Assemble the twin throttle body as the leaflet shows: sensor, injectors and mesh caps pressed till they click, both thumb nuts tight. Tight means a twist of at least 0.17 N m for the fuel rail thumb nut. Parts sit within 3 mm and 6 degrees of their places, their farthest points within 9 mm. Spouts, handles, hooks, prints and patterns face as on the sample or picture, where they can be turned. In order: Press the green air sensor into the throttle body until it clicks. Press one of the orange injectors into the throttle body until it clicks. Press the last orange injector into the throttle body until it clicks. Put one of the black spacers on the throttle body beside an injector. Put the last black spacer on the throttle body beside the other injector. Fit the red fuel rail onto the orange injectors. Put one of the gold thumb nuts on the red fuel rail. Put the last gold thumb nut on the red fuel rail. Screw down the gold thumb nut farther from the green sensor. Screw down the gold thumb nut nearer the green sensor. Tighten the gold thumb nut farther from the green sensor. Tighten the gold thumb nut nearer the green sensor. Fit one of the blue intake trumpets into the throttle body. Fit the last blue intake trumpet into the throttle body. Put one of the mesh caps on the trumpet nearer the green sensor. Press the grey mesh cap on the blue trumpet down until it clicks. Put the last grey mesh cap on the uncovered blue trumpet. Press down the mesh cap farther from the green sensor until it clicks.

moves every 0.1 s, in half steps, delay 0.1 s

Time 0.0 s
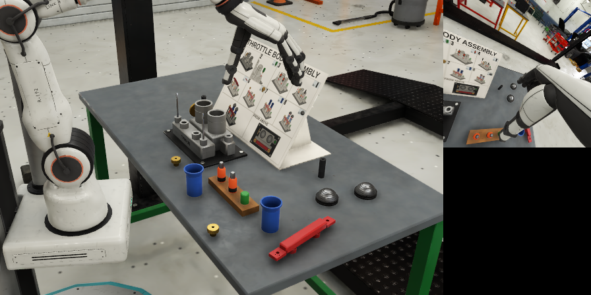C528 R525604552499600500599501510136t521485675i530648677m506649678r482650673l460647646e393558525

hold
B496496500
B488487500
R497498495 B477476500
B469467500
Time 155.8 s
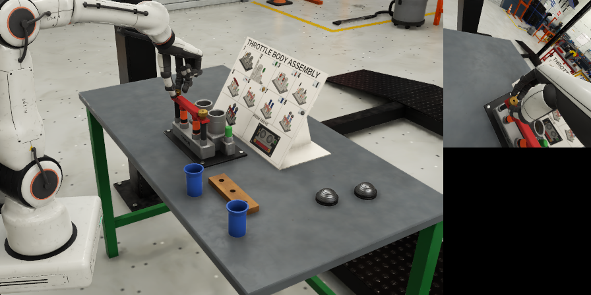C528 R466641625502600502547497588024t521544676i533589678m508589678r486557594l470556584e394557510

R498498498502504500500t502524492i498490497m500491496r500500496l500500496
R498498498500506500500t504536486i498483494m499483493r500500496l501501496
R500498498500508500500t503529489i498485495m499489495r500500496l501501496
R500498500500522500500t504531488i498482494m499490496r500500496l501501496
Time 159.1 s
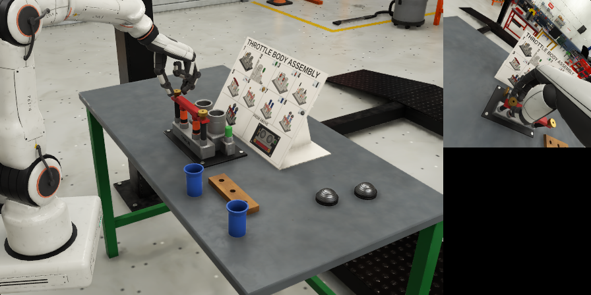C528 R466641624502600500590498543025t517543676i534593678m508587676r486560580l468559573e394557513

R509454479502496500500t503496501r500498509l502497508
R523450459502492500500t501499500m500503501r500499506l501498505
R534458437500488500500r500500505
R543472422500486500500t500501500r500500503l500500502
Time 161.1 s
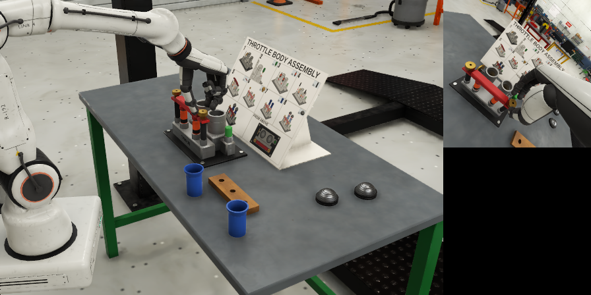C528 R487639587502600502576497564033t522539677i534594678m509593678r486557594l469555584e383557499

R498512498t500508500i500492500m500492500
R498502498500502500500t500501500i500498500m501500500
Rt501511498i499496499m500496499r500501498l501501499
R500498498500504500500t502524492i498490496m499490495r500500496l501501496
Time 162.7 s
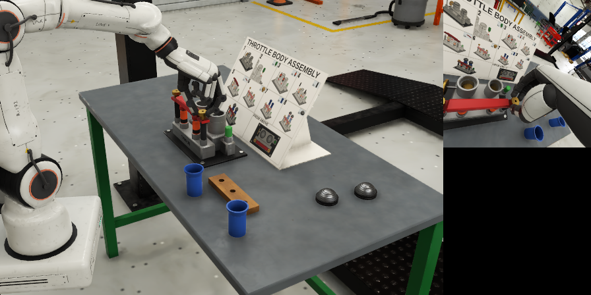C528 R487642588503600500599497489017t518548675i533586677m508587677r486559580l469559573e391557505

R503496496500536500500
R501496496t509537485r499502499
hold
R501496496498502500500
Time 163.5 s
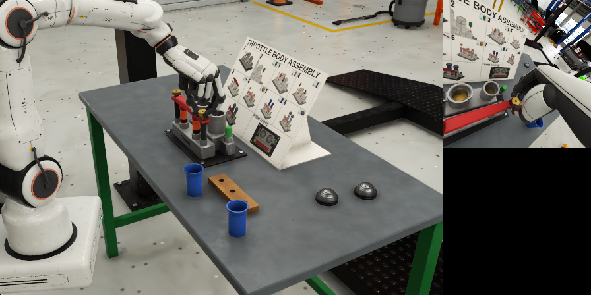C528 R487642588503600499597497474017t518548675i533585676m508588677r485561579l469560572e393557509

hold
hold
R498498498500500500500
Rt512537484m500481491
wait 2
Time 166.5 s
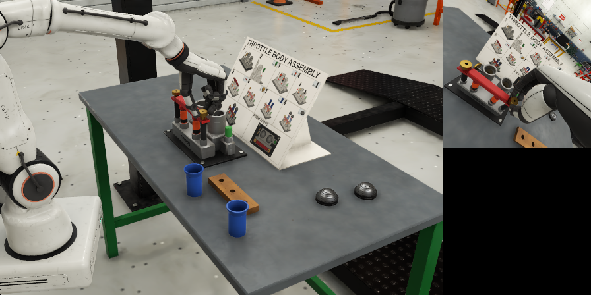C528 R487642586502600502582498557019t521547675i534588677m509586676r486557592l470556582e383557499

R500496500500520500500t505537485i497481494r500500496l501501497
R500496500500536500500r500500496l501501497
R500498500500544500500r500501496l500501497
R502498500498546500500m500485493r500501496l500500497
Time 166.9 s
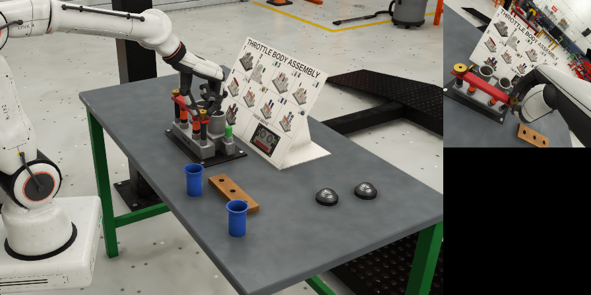C528 R487642587502600501591498540016t519548675i535586677m508585676r486558586l470558578e384557498

R502496500498546498500t509536485r500501496l500501497
R502496498498546498500
R502496498498546500500t513536485i496484494r499501497l500501497
R502496498498548500500
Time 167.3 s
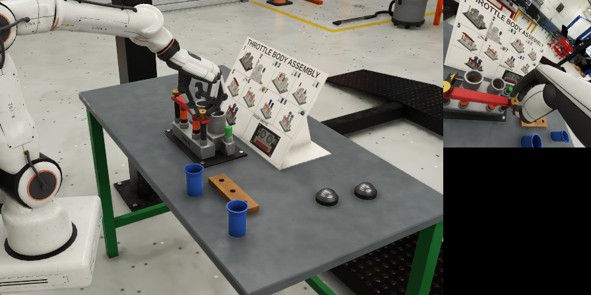C528 R487642587503600500600497507015t515548675i535585677m509586676r486559582l470559574e388557502

R502496498498546500500
R502496498500544500500t515535486r500502499
R502496498500530500500
R502496498498514500500t518534486i495485494m498486493r500502499
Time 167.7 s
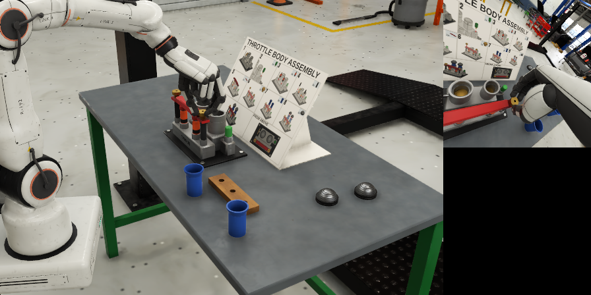C528 R487642587503600499598497478015t514549675i535585677m509585676r486559580l469559572e392557507

hold
Rt519533487m499486494
R500498498500500500500t519534486
Rt520534486i496484494
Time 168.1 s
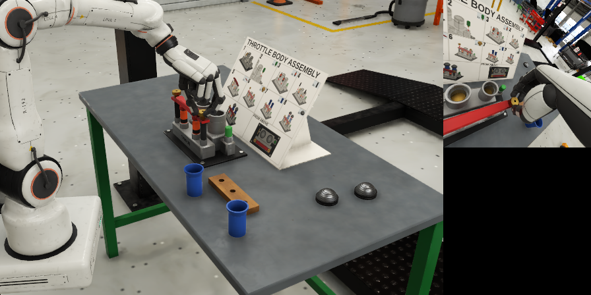C528 R487642587503600498596497473015t514549675i534585677m508584675r486561579l469559572e393557509

R500498498
hold
R500498498500500500500
Rt520534486i496482493
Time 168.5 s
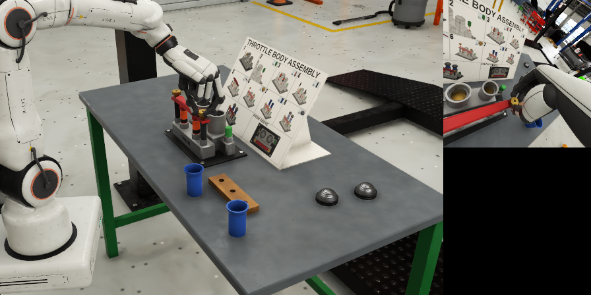C528 R487642587503600499597497474015t516549675i534586677m508584676r486561579l469559572e393557508

hold
hold
hold
R502498498500504500500t510518494i498491497m500493497
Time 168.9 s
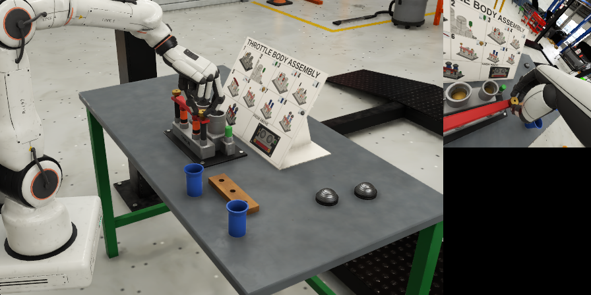C528 R487642587503600498597497476016t518548675i534586677m508584676r486561579l469559572e393557508

R505496497t499500500i500499500m500499500
Rt499499500i500501500m500501500r501500500l499500500
Rt500499500i500502500m500502500
R502498498500500500500t501500499i500503500m500503500
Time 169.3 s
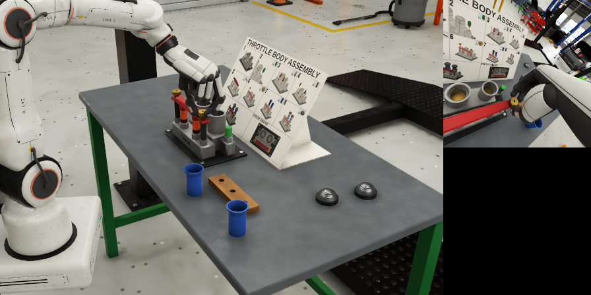C528 R487641587503600498597497475019t516545676i535587677m508585676r486561579l469559572e393557508

Rt501499499i500503500m500503500r499500500l501500500
R500498498500498500500t503496500i499504500m500505501r499500504l501500503
R498496498t505495501m500505501r499499505l501500505
R498482498500498500500t506489501i499508500m500510501r500498504l501498504
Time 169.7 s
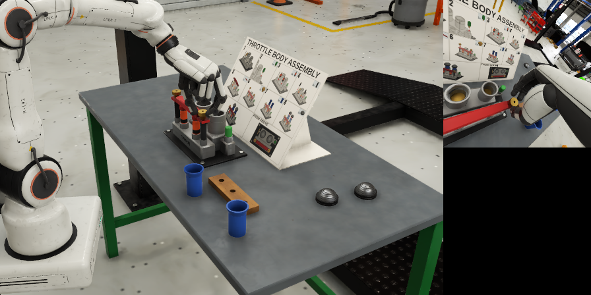C528 R487641587503600498597497475026t517542675i535590677m508589676r486561580l469559573e393557508

R499466496500496500500t503487501i500513501m501514501r500496506l501497507
R498460488500488500500t500485501i500517501m501517501r500499505l500499505
R497464477500478500500t499490500r500499503l500501504
R497476469502470500500m500506500r500500503l501500502
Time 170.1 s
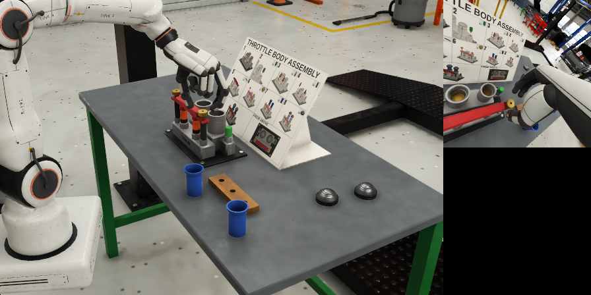C528 R487635585503600498598497482059t521526677i534607678m509607678r486558589l469557581e390557504

R495488465502466500500r500500503l501500502
R496494463500466500500r500500503
R496496463500466500500r500500503l500499502
R496496463500466500500
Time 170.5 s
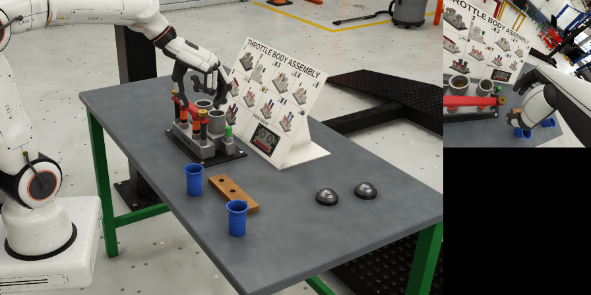C528 R486632579503600499600497505066t521523676i534610678m509610678r486558591l469557583e383557496

R495498465502466500500
R495500465502466500500
R497498465500466500500l501500500
R497498465500466500500
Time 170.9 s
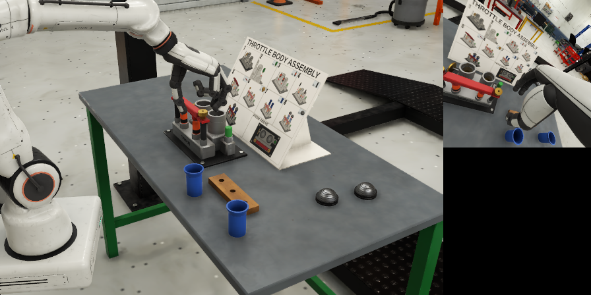C528 R485632571502600501594498534066t521523676i534610678m509610678r486557593l469556584e372560491

R495502465500466500500
R495502465500466500500
R498502463500466500500
R497502465502466500500
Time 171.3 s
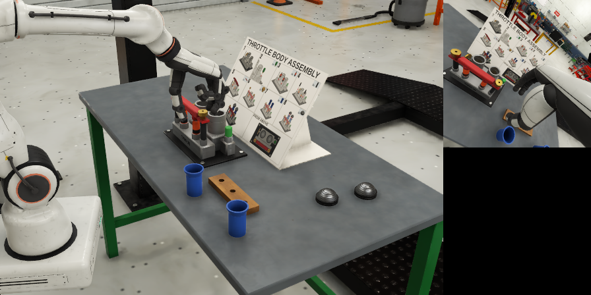C528 R485632564503600501583497555066t521523676i534610678m509610678r486557593l470556584e367560493

R497502465502464502500
R497504465500464502500
R497506467500464500500
R497510467500466502500
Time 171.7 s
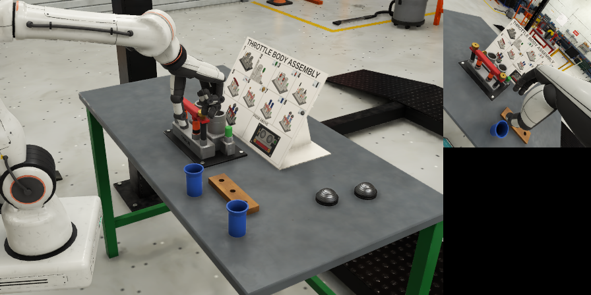C528 R484633557502600503566497575066t521523676i534610678m509610678r486557593l470556584e366560498

R497510465500466502500
R497514465500464502500
R497518465498464502500
R497528465498466502500
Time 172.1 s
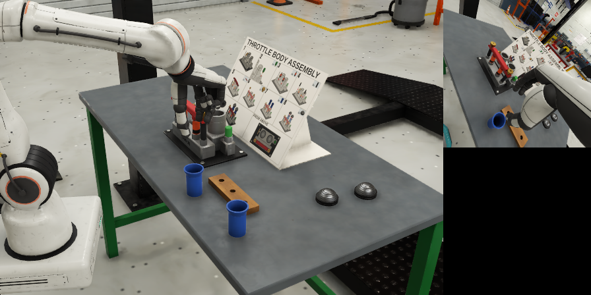C528 R484635550502600504543496590066t521523676i534610678m509610678r486557593l470556584e371559502

R497540467499468504500
R498562475499474504500
R499578482498482502500
R497568491498490502500
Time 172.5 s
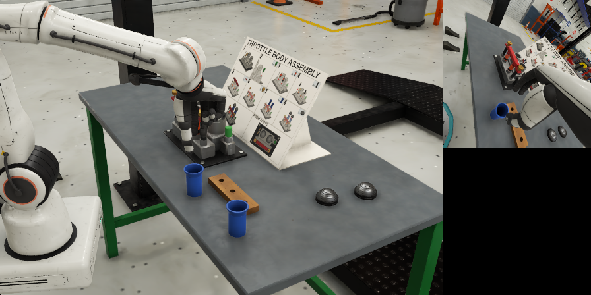C528 R483644544501600505521495598066t521523676i534610678m509610678r486557593l470556584e381557505

R498542498
R498520498
hold
hold
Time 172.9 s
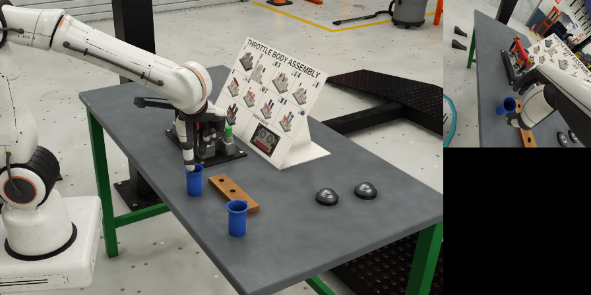C528 R483655542499600504517496599066t521523676i534610678m509610678r486557593l470556584e386557505

hold
R498510502
R497520504
R498530502
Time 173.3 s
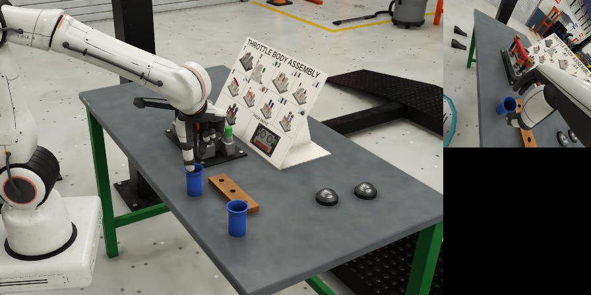C528 R483656543500600504517497599066t521523676i534610678m509610678r486557593l470556584e386557505

R498538500500500498500
R500540498
R500538498
R500528500
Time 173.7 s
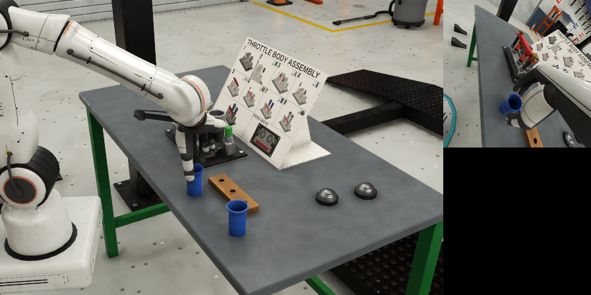C528 R483663543500600503517497599066t521523676i534610678m509610678r486557593l470556584e389557505

R498516500
R498506498
hold
hold
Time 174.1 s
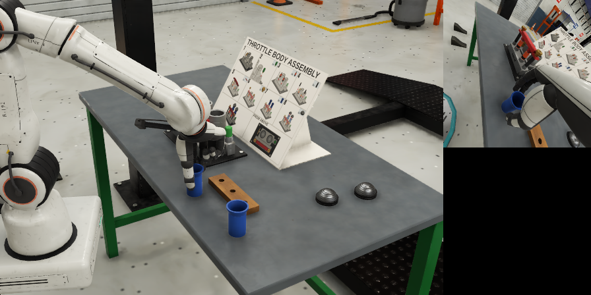C528 R483668543500600504517496598066t521523676i534610678m509610678r486557593l470556584e391557505

Rt500503500i500497500m500497500
Rt500505500i500494500m500495500
Rm500495500
Rt500504500i500494500m500495500
Rt500503500i500494500m500495500
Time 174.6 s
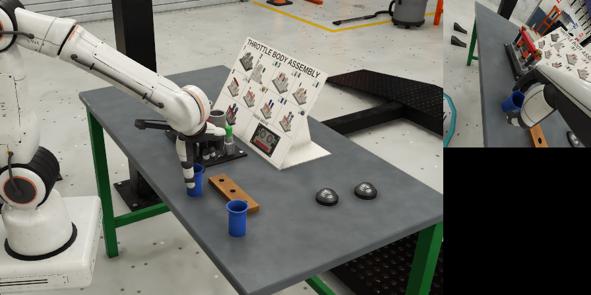C528 R483668543500600504517496598057t521527676i534605678m509606678r486557593l470556584e391557505

Rt500503500i500494500m500495500
Rt500503500i500494500m500495500
Rt500504500i500494500m500495500
Rt500504500i500494500m500495500
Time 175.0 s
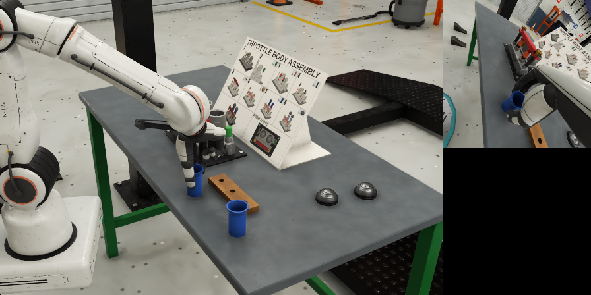C528 R483668543500600504517496598047t521530676i534598678m509600678r486557593l470556584e391557505

Rt500504500i500494500m500495500
Rt500504500i500494500m500495500
Rt500499500i500499500m500495500
R500500500t500499500m500495500
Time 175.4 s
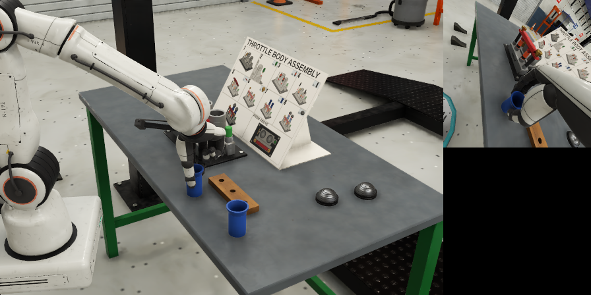C528 R483668543500600504517496598037t521534677i534592679m509593678r486557593l470556584e391557505

Rm500495500
Rt500506499i499495499m500500499
Rt501511499i499494499m500499499r500500497l500500497
Rt501512498i499494498m500498498r500500496l501500496
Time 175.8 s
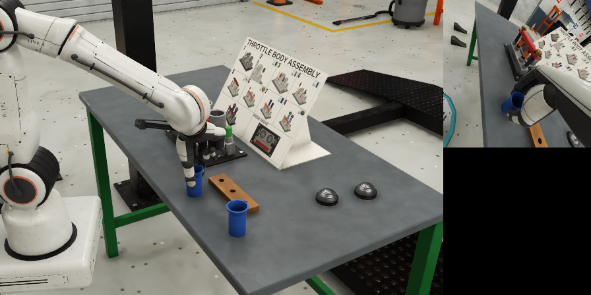C528 R483668543500600504517496598036t521533677i534590678m509590678r486557593l470556584e391557505

Ri499494499m500496499r500500496
Ri499493498r500500496l501501496
Rr499500496
Rr499500496l501501497
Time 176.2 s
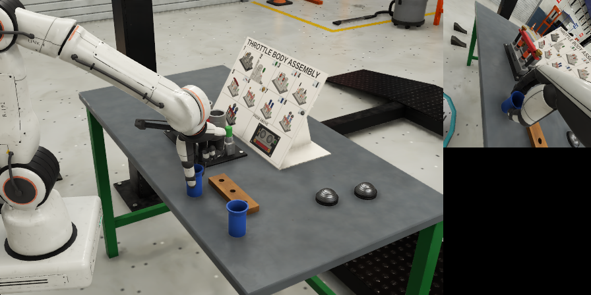C528 R483668543500600504517496598035t521534677i534590678m509590678r486557588l470556579e391557505

R498496500r500501496l500501497
R498482500
R502464500r500501496l500501497
R517442507
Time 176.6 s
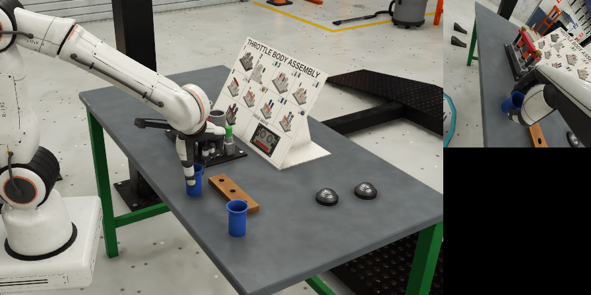C528 R483665543501600504517496599035t521534677i534590678m509590678r486558584l470558576e389557505

R534426517t501511498r499501497l500501497
R554430533t501512498i499493498m500496498r499502498
R568444545t501513497i499492498m500495498
R573454554t501514497r500502499l500501499
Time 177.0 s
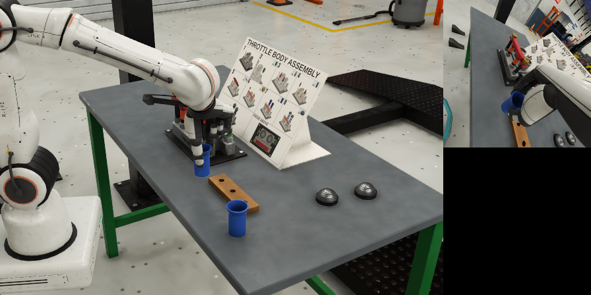C528 R490652547501600504517496599034t521534677i534590678m509590678r486559580l469559573e392557505

R569456563r500502499
R560456572
R550456581m499495498
R533456588
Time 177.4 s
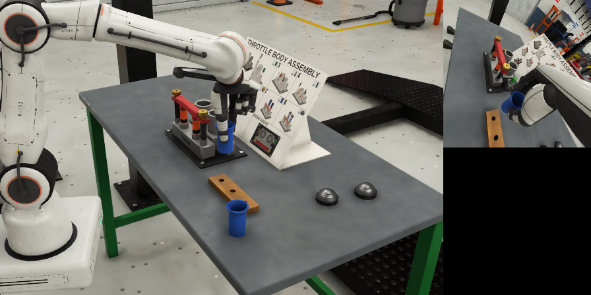C528 R505643561499600503517497599034t521534676i534590678m509590678r486561579l469560572e406558507

R516458592
R497462595
R481466594
R465470594
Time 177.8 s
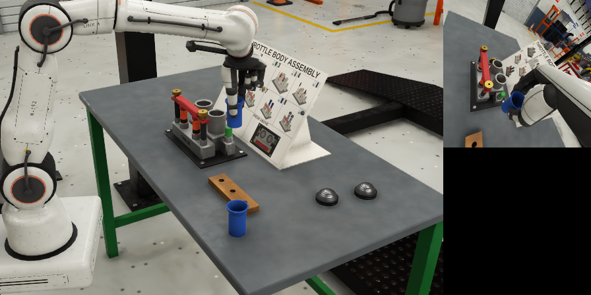C528 R510634581499600502517498599034t521535676i534590678m509590678r486561579l469560572e412560512

R456478590
R451496581
R453514566
R470528536
